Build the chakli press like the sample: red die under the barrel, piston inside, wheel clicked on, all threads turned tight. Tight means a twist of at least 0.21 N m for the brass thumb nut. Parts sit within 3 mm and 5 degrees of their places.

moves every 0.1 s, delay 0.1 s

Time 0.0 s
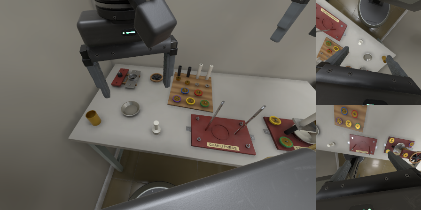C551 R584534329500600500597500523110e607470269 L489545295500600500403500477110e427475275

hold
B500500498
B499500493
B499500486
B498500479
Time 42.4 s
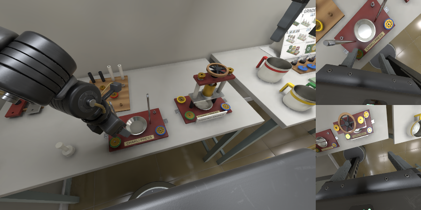C551 R584534329500600500597500523110e606470269 L464599303518597519573500432062e397504293

L455503522500512500500
L461505532500512501500
L468506539500512501500
L475507544500511500500
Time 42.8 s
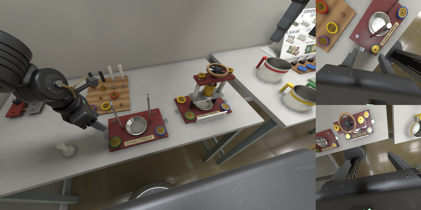C551 R584534329500600500597500523110e607471269 L447600310521596516561500421062e375513283

L480509548500511500500e501512507
L485511549501511501500e510508514
L488513550501510501500e516509519
L491516548501509500500
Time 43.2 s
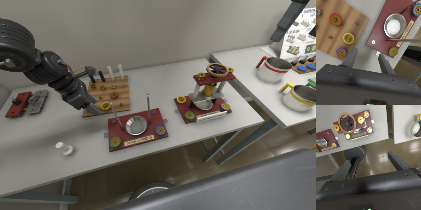C551 R584534329500600500597500523110e607470269 L436604329523597511547499412062e374519286

L494519544501508500500
L496520533501506500500
L498517519501504500500
L500511509
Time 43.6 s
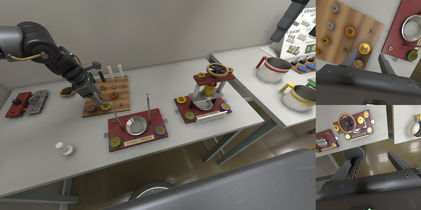C551 R584534329500600500597500523110e607470269 L432612349525597508535499406062e382525294

L501505502
hold
hold
hold
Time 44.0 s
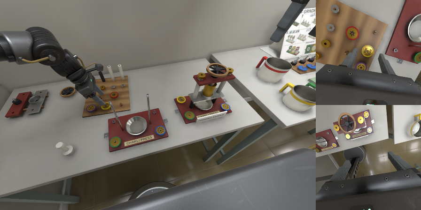C551 R584534329500600500597500523110e607470269 L432615352525596509533500406062e383527296

L500510499500500501500
L500521498
L500529499
L500530500
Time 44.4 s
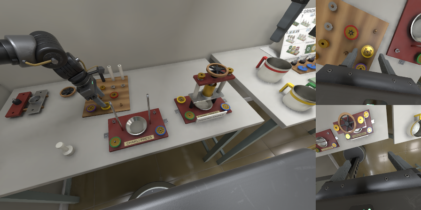C551 R584534329500600500597500523110e607471269 L432618352524597509533500406062e383530297

L500524500
L500515500
L500506499
hold
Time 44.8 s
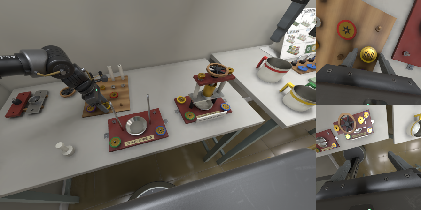C551 R584534329500600500597500523110e607470269 L432630352524597508533500406062e384537298

hold
L500500500500500500476
hold
hold
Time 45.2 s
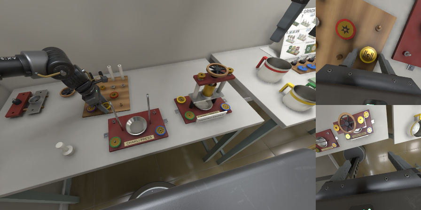C551 R584534329500600500597500523110e607470269 L432630351524597509533500406060e383537298

hold
hold
hold
L500493500500500500490
L501484499
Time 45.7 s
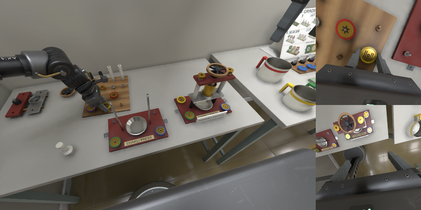C551 R584534329500600500597500523110e607470269 L432630351524597509533500406046e383537298

L504475495
L509471487500499500500
L517476474500497500500
L524487463500497500500e494488492
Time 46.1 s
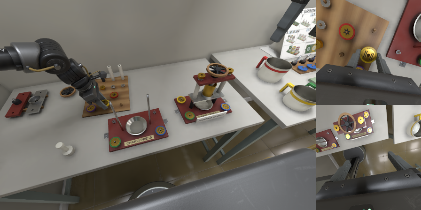C551 R584534329500600500597500523110e607470269 L434621349524597509534500406045e382531296

L527499459499497500500e497493496
L526507461499497499500
L519512472500497499500
L511514484
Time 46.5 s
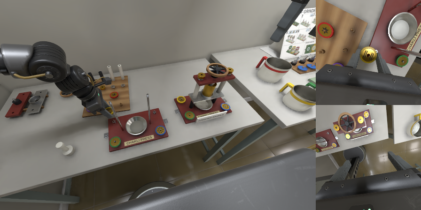C551 R584534329500600500597500523110e607470269 L445619332523597510539500408045e380528294

L505510493
hold
hold
hold
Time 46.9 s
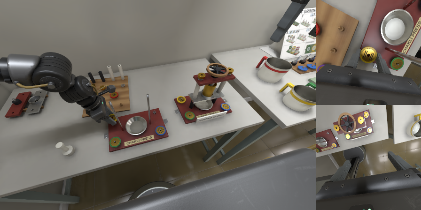C551 R584534329500600500597500523110e607470269 L448623328524597511540500408045e381531295

L500504500
L499509500
L499510500
L500508500
L500507500
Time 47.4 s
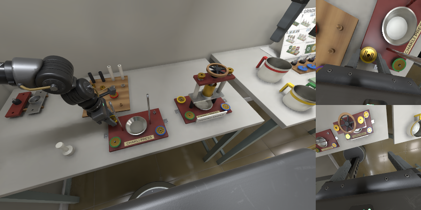C551 R584534329500600500597500523110e607470269 L447626328524597511540500408045e381533296

L500507499
hold
L500501500
hold
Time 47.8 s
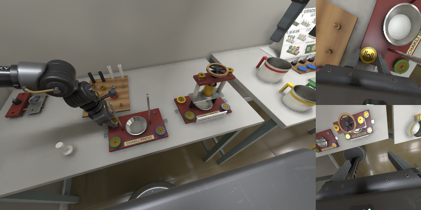C551 R584534329500600500597500523110e607470269 L447629328524597511540500408045e381536296

hold
L500500500500500500514
hold
hold
hold
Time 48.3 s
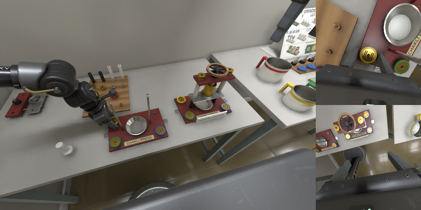C551 R584534329500600500597500523110e607470269 L447629328524597511540500408059e381536296

L500498500
L500492500
L499483500499500501500
L493472503499499502500
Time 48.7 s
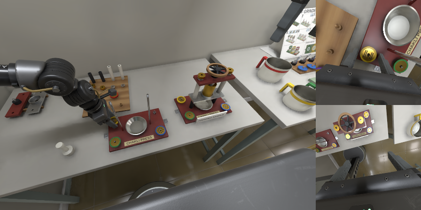C551 R584534329500600500597500523110e607470269 L447627328524597510540500408059e381535296

L485465508498498504500
L472467515497497507500
L463475521496497508500e506475495
L457485525495497508500e508481498
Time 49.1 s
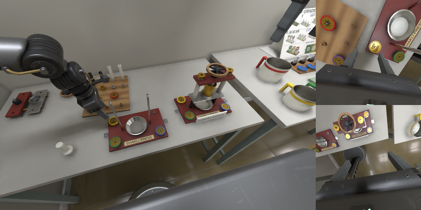C551 R584534329500600500597500523110e607470269 L438613333516598508543500410059e381524294

L455492526495496509500
L456500525496496509500
L460506523497497507500
L470512516498498505500
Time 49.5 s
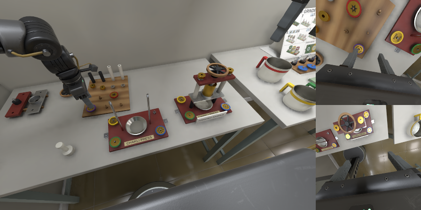C551 R584534329500600500597500523110e606470269 L420611344504600502548499412059e385519294

L483514509499499504500
L493510503
L499503501
L501500500500500500500
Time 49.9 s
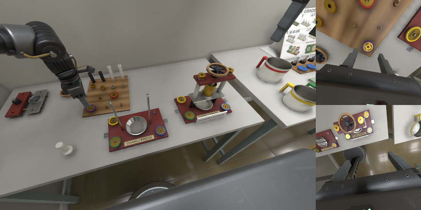C551 R584534329500600500597500523110e607470269 L414615348500600500549500413059e387522296

hold
L500502500
L499510500
L500520501
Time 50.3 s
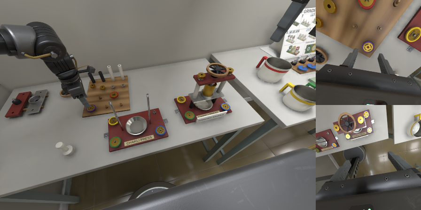C551 R584534329500600500597500523110e607470269 L414616348500600500549500413059e387522297

L500528501
L500530500
L500524499
L500515500
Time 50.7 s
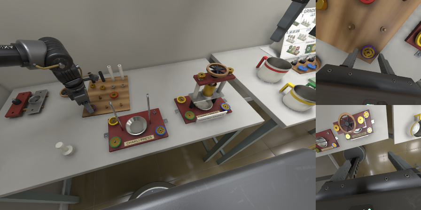C551 R584534329500600500597500523110e607470269 L414627348500600500549500413059e387529299

L500506500
hold
hold
L500500500500500500479
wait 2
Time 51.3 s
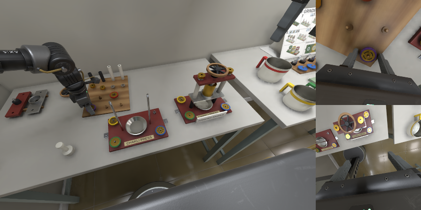C551 R584534329500600500597500523110e607470269 L414630348500600500549500413059e387532300

hold
hold
hold
hold
L500499500500500500490
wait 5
L500493500
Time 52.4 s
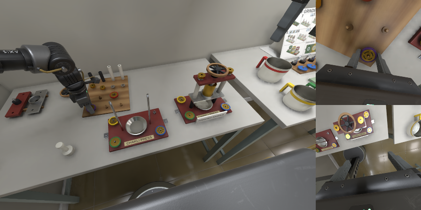C551 R584534329500600500597500523110e607470269 L414630348500600500549500413045e387532300

L501484500
L504473502
L510466506
L523467513500499500500
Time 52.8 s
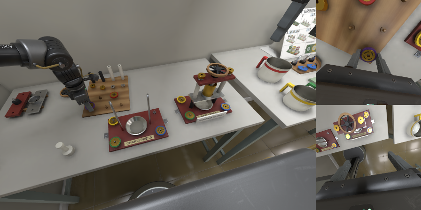C551 R584534329500600500597500523110e607470269 L414624348500600500549500413045e388528299

L535472520
L543479522499499500500
L546485521500499500500
L548490518500499500500
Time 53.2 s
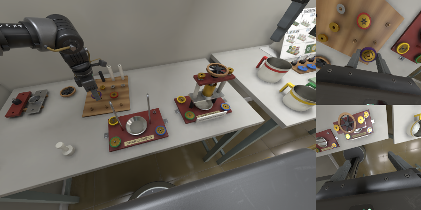C551 R584534329500600500597500523110e607470269 L428611356500600499550499413045e401522303

L551493514500499500500
L552496508500498500500
L553498503
L553501496501499500500
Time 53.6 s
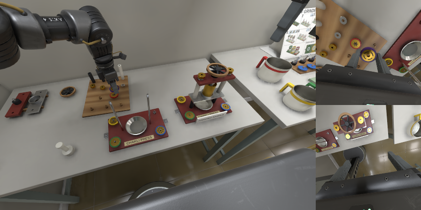C551 R584534329500600500597500523110e607470269 L449608361500600499552499415045e421523309

L552504489501499500500
L549506483
L547508478500499500500
L545511474
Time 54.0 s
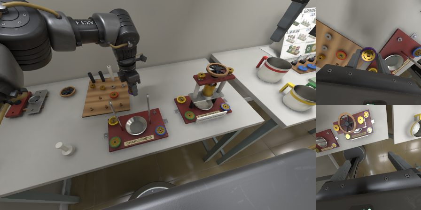C551 R584534329500600500597500523110e606470269 L472610357499600500553500415045e435524310

L543514471500499499500
L537519472500499499500
L530522475
L519520483499499500500
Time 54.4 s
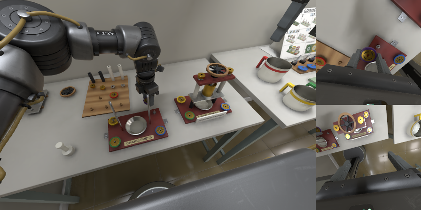C551 R584534329500600500597500523110e606470269 L490616345500600500554500416045e442529311

L509516492
L502508498
L500503499
L500500500
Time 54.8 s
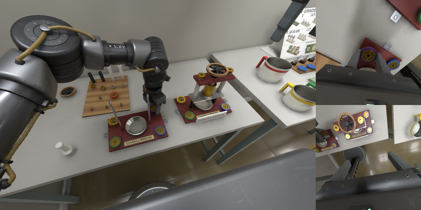C551 R584534329500600500597500523110e606470269 L495623341500600499555500417045e445533311

hold
L500500500
L500504500
L499508500
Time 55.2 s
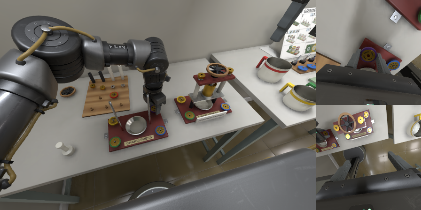C551 R584534329500600500597500523110e606470269 L495624341500600499555500417045e446534312

L499509500
L500508500501500500500
L500507500
L500507499
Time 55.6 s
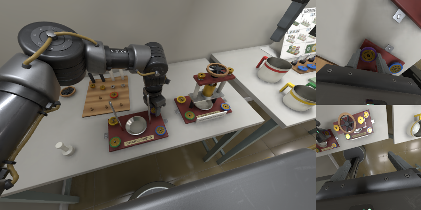C551 R584534329500600500597500523110e607470269 L495627341500600500555500417045e446536312

hold
L500501500
hold
hold
L500500500500500500514
